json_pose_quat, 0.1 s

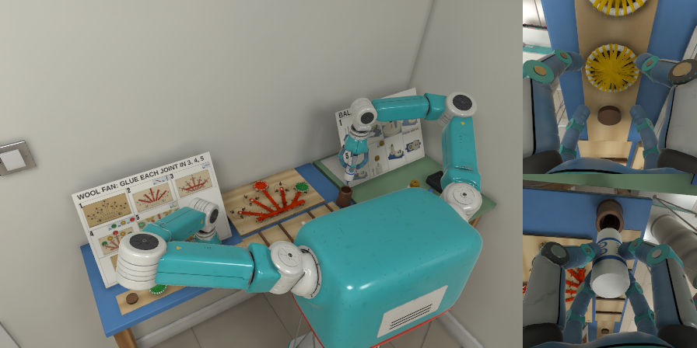R 400 -172 984, 0 0 -100, -83 56 0, 27, tips 0 -20 123, 20 0 123, 0 20 123, -20 0 123. L 320 379 838, 0 -1 -100, 60 80 -1, 67, tips 0 40 123, 41 0 123, 0 -40 123, -40 0 124. Base. Camera -418 555 1834, 69 -32 -65, -41 -91 2
{"right": {"position": [0.400, -0.172, 0.984], "rotation": [0.001, 0.467, -0.884, -0.001], "gripper": 0.027, "thumb": [0.000, -0.020, 0.123], "index": [0.020, 0.000, 0.123], "middle": [0.000, 0.020, 0.123], "ring": [-0.020, 0.000, 0.123]}, "left": {"position": [0.320, 0.379, 0.838], "rotation": [0.002, 0.313, 0.950, -0.007], "gripper": 0.067, "thumb": [0.000, 0.040, 0.123], "index": [0.041, 0.000, 0.123], "middle": [0.000, -0.040, 0.123], "ring": [-0.040, 0.000, 0.124]}, "base": [0.000, 0.000, 0.000]}

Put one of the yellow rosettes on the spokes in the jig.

{"right": {"position": [0.401, -0.173, 0.983], "gripper": 0.012, "thumb": [0.000, -0.012, 0.119], "index": [0.003, 0.005, 0.114], "middle": [0.000, 0.001, 0.114], "ring": [-0.003, 0.005, 0.115]}, "left": {"position": [0.319, 0.387, 0.835], "rotation": [0.002, 0.313, 0.950, -0.005], "ring": [-0.041, 0.000, 0.124]}}
